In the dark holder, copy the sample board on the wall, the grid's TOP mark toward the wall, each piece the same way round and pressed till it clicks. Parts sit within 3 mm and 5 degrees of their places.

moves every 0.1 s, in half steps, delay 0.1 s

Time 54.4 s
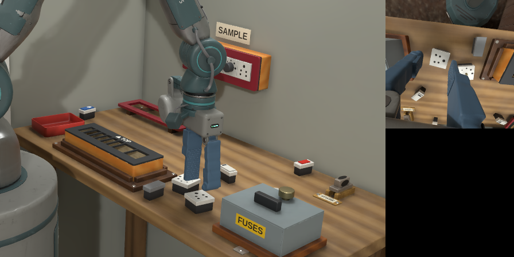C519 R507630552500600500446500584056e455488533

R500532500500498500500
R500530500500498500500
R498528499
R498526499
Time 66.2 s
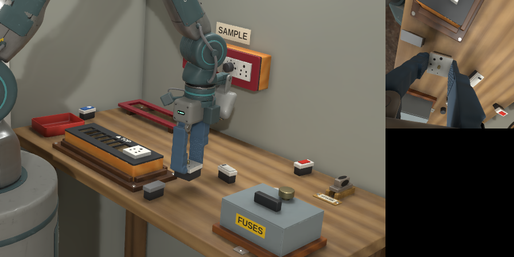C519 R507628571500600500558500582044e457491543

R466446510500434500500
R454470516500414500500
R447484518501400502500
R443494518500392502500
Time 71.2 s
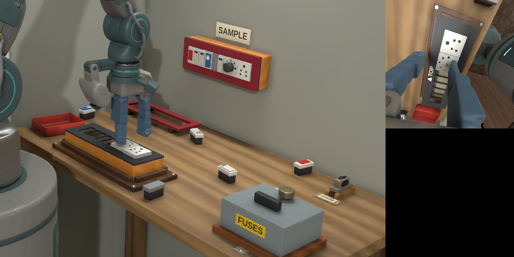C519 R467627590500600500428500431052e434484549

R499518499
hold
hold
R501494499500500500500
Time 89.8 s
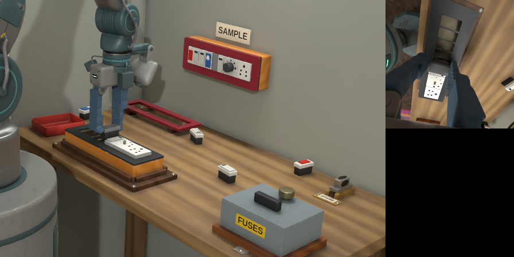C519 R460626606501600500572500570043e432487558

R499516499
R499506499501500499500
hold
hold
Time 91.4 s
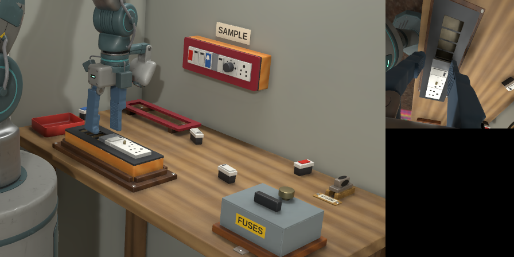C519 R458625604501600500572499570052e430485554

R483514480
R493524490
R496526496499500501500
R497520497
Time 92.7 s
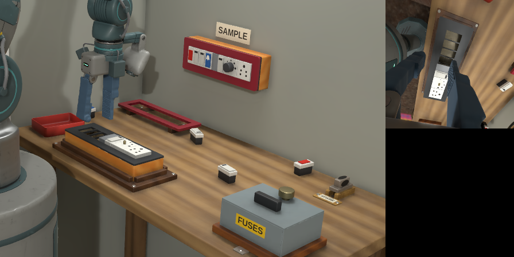C519 R454618609497600504571499570052e427483551

R468512626516494516500
R464518637518494518500
R462518639519494520500
R461518639519494520500
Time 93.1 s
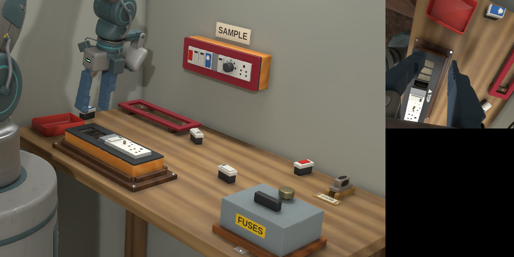C519 R446622638484598514568500573052e430491568

R461516640521496519500
R462516640520496519500
R464516637519494518500
R469514619517494517500
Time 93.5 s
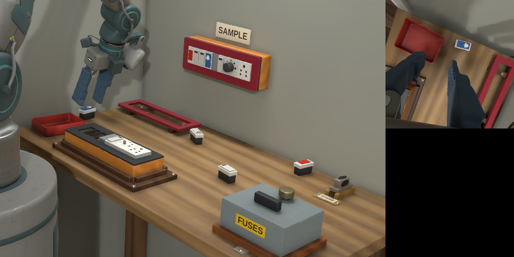C519 R440625663473594523566501575052e432500579

R473512597515496514500
R482512562512498511500
R490514535
R496510511
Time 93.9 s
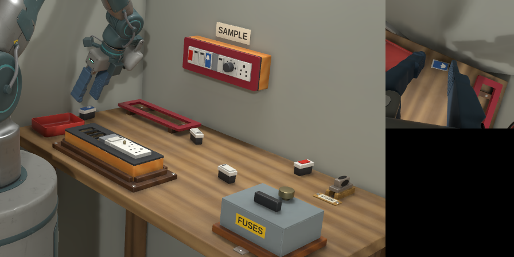C519 R435629681464589529563501578052e434513592

hold
R499498498
hold
hold
hold
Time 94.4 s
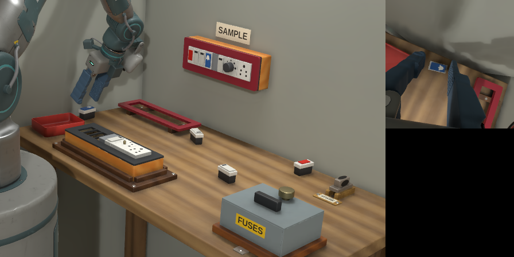C519 R435629682464589530563500577052e435513592

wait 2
R499512498501500502500
R499528498501498502500
R499540498
R500534500
R497520497
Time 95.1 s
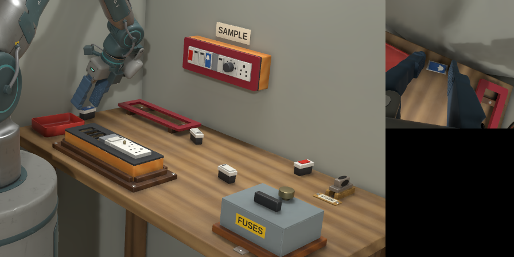C519 R435635682463588529563500578052e436517595

R499506496
hold
R500496497500500500460
R499496498500500500460
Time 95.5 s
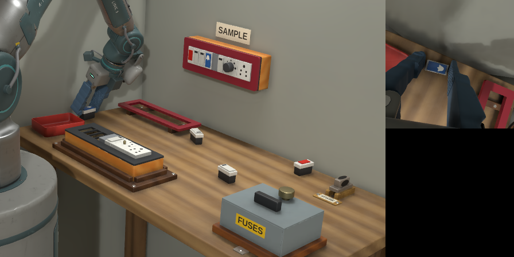C519 R435637682463588530563500578052e436518595

R499496498500500500460
R499498498500500500460
R499498498500500500490
R499498498500500500490
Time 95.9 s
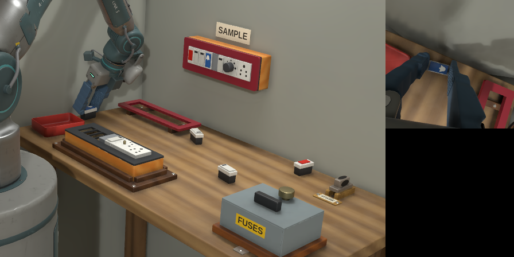C519 R435637682463588529563500578043e436518595

R499498498502500499490
hold
hold
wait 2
R500474497500500500500
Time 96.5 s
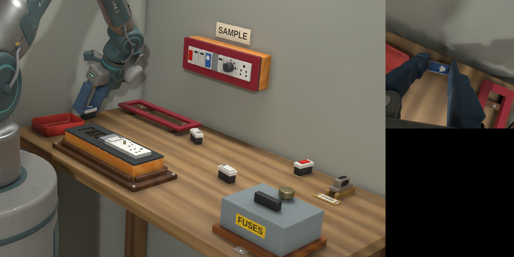C519 R435637682463588530563500578043e436518595

R499448496
R501420492
R503414482
R509424464500502500500
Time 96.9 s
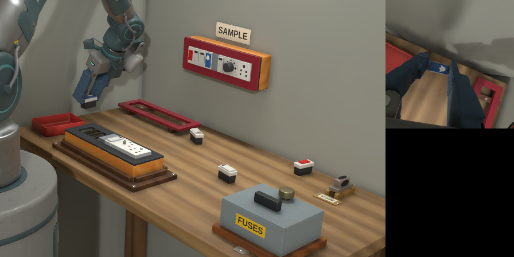C519 R435624680463588530563500578043e434510590

R516444443
R523470414500504500500
R530484389500504500500
R534494370500506500500
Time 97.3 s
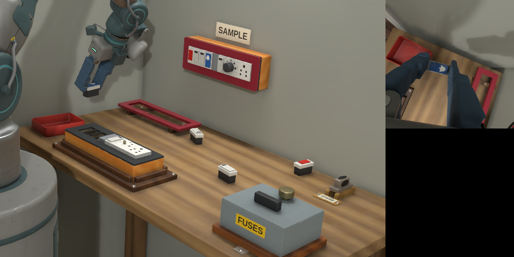C519 R439617668464588531565499576043e434502581

R538496363498506501500
R538498358498506501500
R539498358499506501500
R539498359497506500500
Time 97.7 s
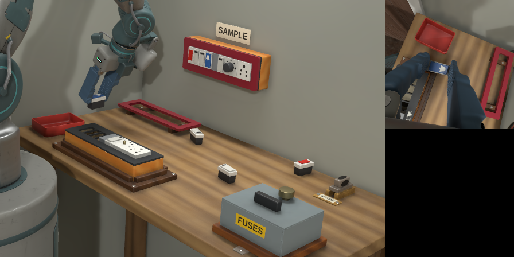C519 R448617638465587534568499573043e437490562

R537498364497506500500
R532500383497506500500
R525502408
R515512442499502499500
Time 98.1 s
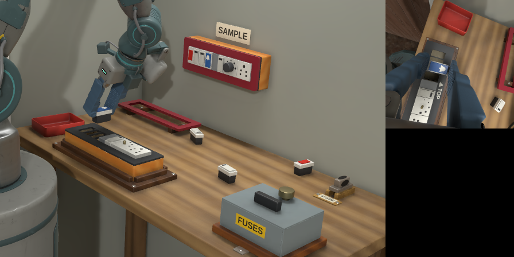C519 R454617616467587535571499570043e438486552

R508520469
R501518487
hold
hold
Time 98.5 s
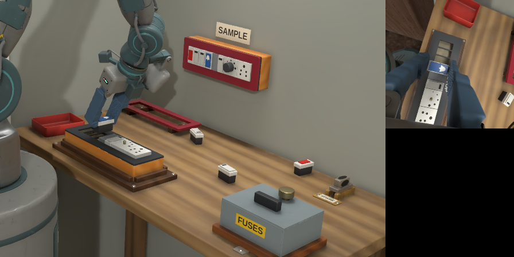C519 R456621610467588535572499570043e440486550

hold
hold
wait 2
R501502499
R503506500
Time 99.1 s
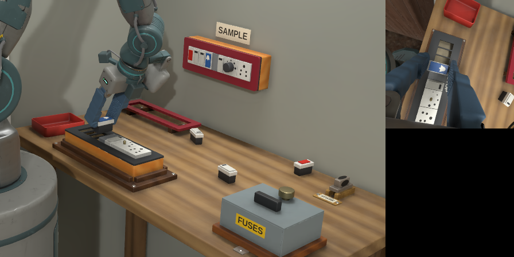C519 R456621610467588535572499570043e440486550

R501514499
R499520499
R497526497
R499524499
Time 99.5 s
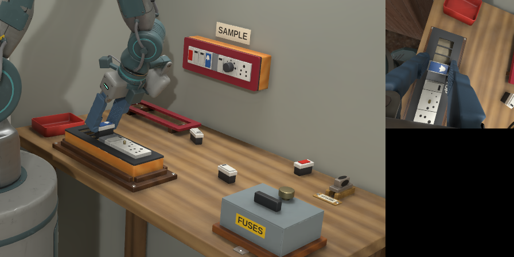C519 R456624611467588535572499570043e442487552

R500514497
hold
hold
hold
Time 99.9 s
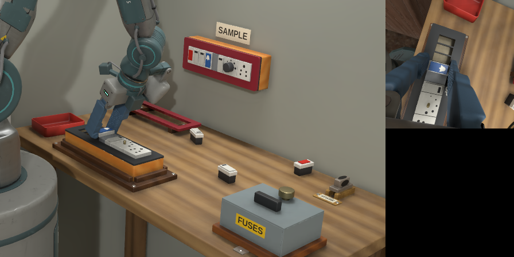C519 R456627611467588535572499570043e445489554

R499498499499500499510
R499498499500500500508
hold
R500498497500500500500
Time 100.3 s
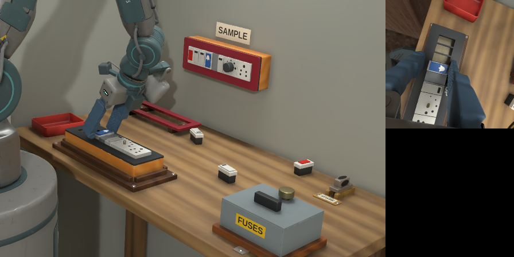C519 R456627611467588535572499570052e445489554

R500488497
R499470499
R496466496494500494500
R493482490483500483500
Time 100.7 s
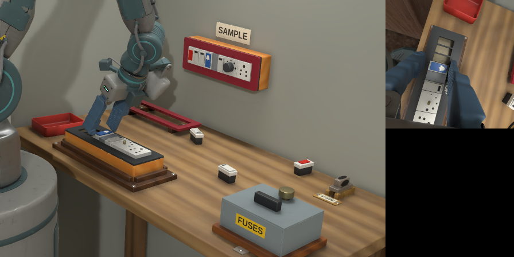C519 R456623610468589533572499570052e441487551

R487498485470500471500
R483502480463498464500
R483502480460500461500
R488506483467500468500
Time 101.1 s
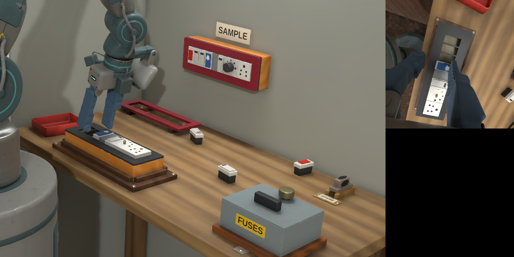C519 R454624608486598514571500570052e433484552

R493514487476500476500
R497522492487500487500
R499526496
R499518496
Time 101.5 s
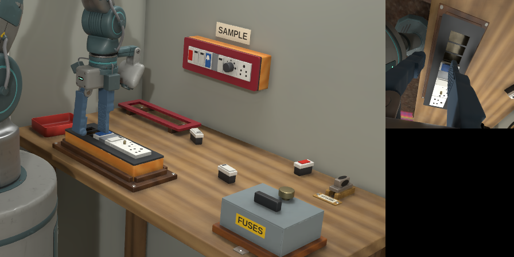C519 R452627606500600500571500570052e428485557

hold
hold
R499494496
R501470496
R508444494500496500500
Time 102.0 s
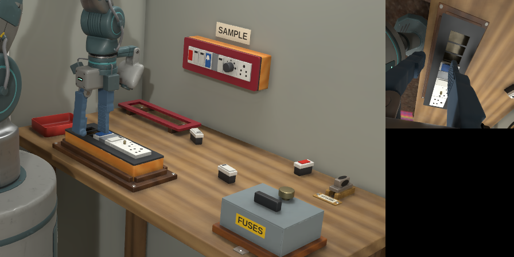C519 R452626606500600500571500570052e428485555

R517430491500488500505
R535444487500478500500
R556466486499468501500
R581494480498454501500
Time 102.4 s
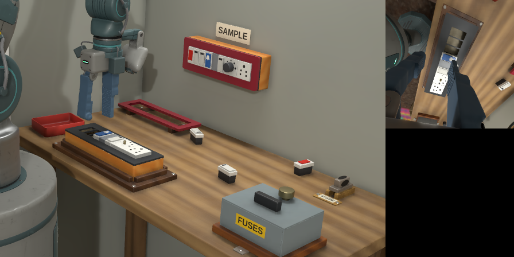C519 R457615604500600500564500577057e427482548

R600512473498440501500
R619524467500430500500
R628528466502426499500
R632530466502424499500
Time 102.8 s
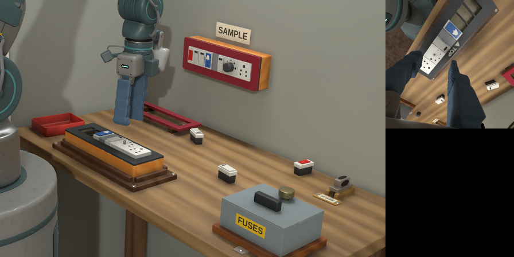C519 R479618600499600500526501597057e439486550

R632530466500422500500
R630528466500422498500
R625526467500426498500
R607522470500438498500
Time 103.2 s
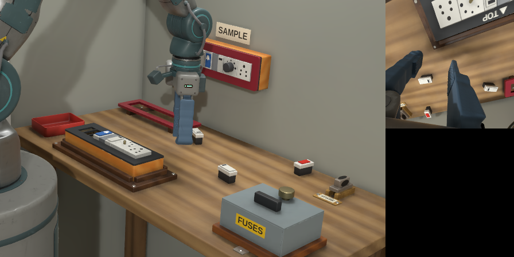C519 R505624593499600500473500596057e455493552

R585520477501452498500
R553518485501468498500
R530518492499482497500
R510512495499492497500
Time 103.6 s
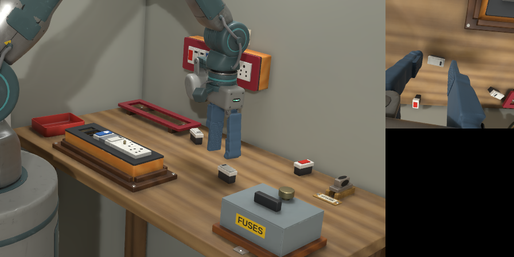C519 R521628589499600500445499583057e464499552

R504504498
hold
hold
hold
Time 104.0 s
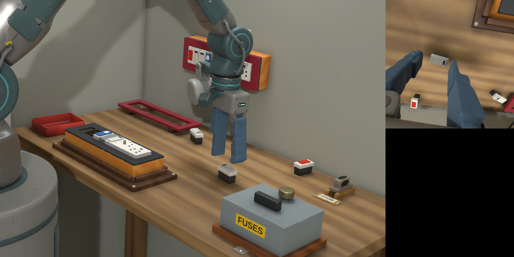C519 R522630589500600500443500582057e464499552

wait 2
R497510498
R496522495
R496532495
R498530496
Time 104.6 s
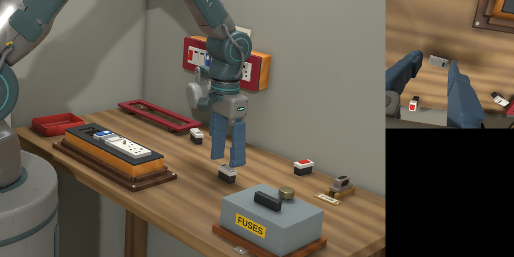C519 R521633589500600500443500582057e465500553

R497528498
R497524498
R498514499
R498504499
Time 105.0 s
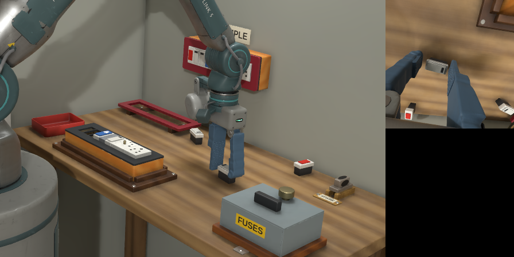C519 R521639589500600500443500582057e468503555

hold
R497498498500500500460
R498498499500500500460
R499498497500500500460
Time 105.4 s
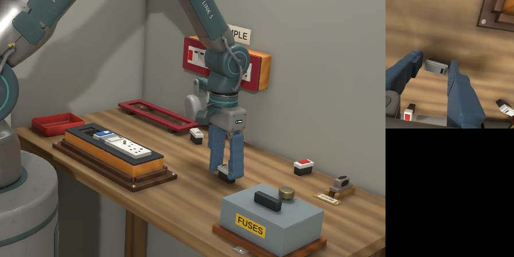C519 R521639589500600500443500582044e468504555

R499498497500500500460
R498498499500500500490
R498498499502500501490
R498498499503500499490
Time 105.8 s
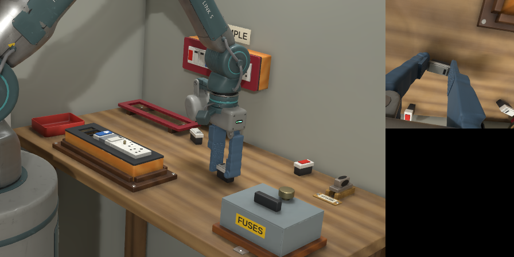C519 R521639589500600499443500582043e468504555

hold
hold
hold
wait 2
R498476499500500500500
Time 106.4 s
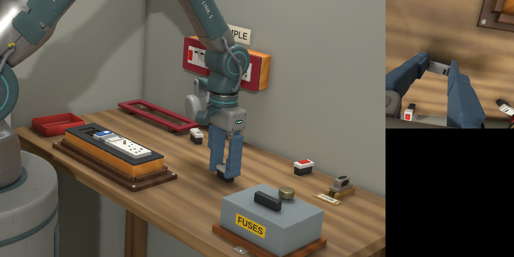C519 R521639589500600500443500582043e468503555

R497452501500502500500
R488430504500508500500
R476426507500514500500
R455438514500524500500
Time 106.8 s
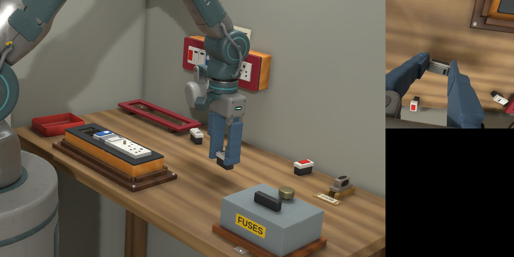C519 R520630589500600500446500584043e464499553

R436454524500536500500
R410474535500552500500
R390482542500564500500
R374490545502572501500
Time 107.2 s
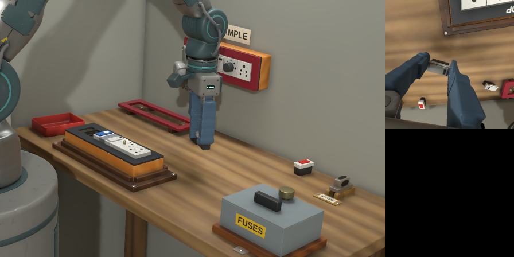C519 R502621596501600500478500598043e450491552

R369490547502576500500
R367490549502578500500
R368488548502576500500
R372490546502574500500
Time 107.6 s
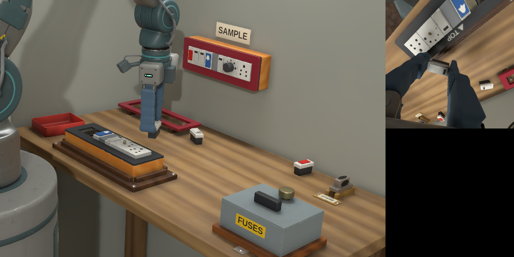C519 R480620604502600500525499597043e440487553

R382490543502570499500
R401494534501558502500
R426496526501544502500
R453508514501528502500
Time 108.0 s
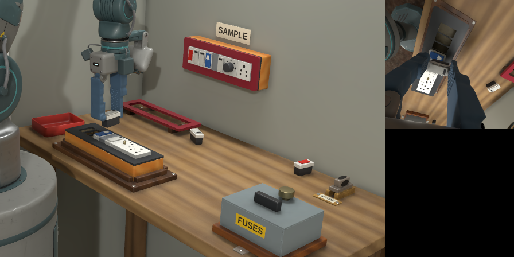C519 R456619613503600500567499574043e427485556

R474518507501514501500
R489516503
hold
hold
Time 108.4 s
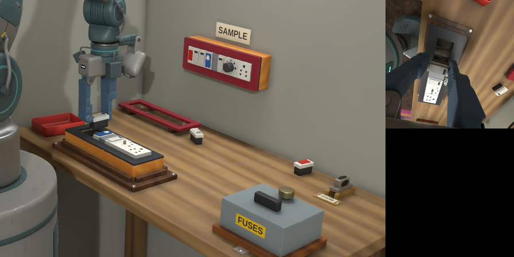C519 R453622615502600500571499570043e427485558

hold
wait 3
R499502496501502501500
R497508494501502504500
R497518494
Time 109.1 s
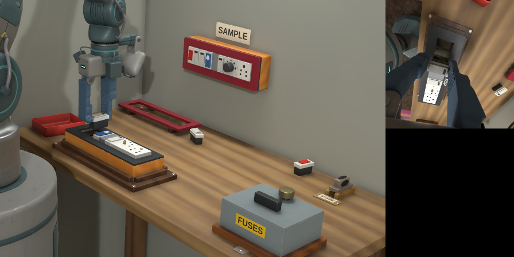C519 R453622614501600500572499570043e427486558

R497524497
R499528499
R499526499
R499516499
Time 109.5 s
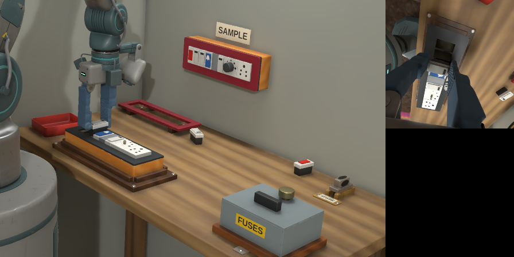C519 R452628614500600500572500570044e429488562

hold
hold
R499498496500500500510
R499498496500500500508
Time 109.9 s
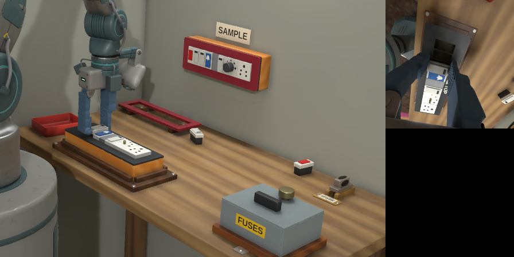C519 R452629614500600500572500570043e429488563

hold
hold
R499496499
R499486499
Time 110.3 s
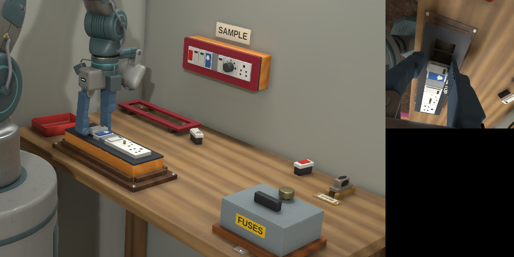C519 R452629614500600500572500570052e429488563

R499476499
R500468497
R499470496
R488482486
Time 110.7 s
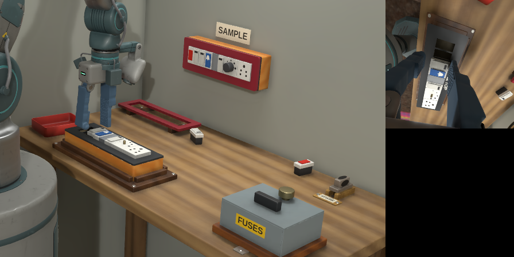C519 R452624614500600500572500570052e428486559

R476496476
R474508475
R481514482
R491522489
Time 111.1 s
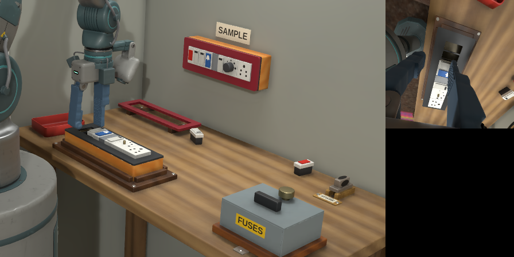C519 R448625610500600500572500570052e426485558

R497524494
R499518496
hold
hold
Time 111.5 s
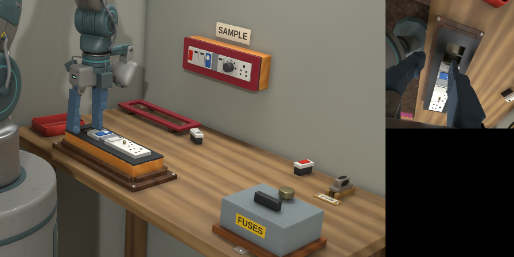C519 R448627610501600501572499570052e426486559

R499494496
R500472497
R507444501499496499500
R516430507497490497505
R533442518494482494500
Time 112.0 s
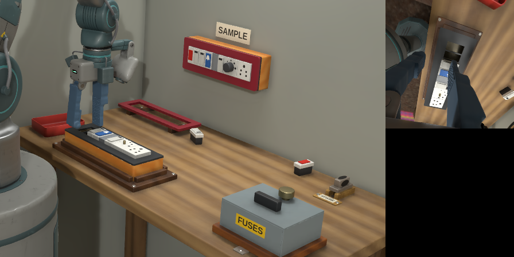C519 R449620610501600500571500571052e424483553

R548466529492476491500
R572494543491464487500
R590512555489452483500
R607524563489444478500
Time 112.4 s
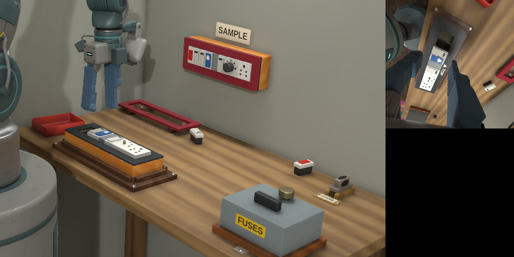C519 R460615617508600495555500584057e428487560

R613526570490438476500
R617526574494436472500
R620526576497436472500
R616526576500438471500
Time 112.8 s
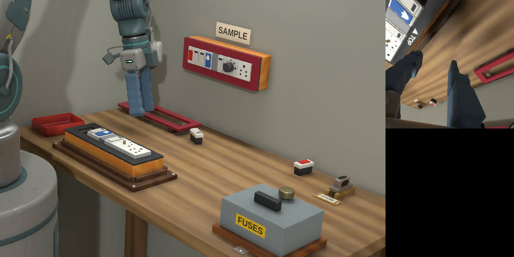C519 R483621632526596495515501599057e437496573

R610526574503440472500
R593520563506448476500
R573516550506458481500
R549516532505472487500
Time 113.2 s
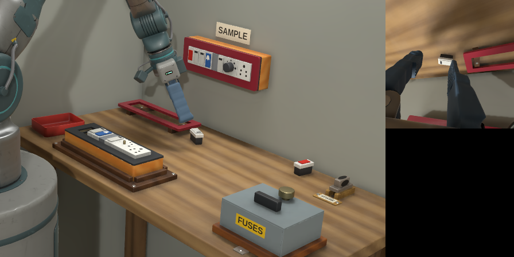C519 R504626646541591509477500597057e444504579

R526518519505484491500
R510510507
hold
hold
